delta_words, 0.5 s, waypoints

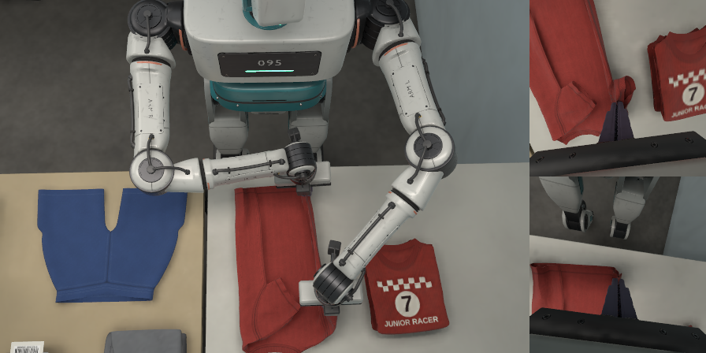R 100 1203 331, 13 99 0, 99 -13 2, 3. L 140 1167 47, 7 99 -10, 100 -7 3, 2. Base. Camera 1246, -1 96 29, 100 1 0

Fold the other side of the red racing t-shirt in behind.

R left 19 up 8 tipright 8 close 3 L left 40 up 16 tipnear 4 tipright 3 close 2 B500500500
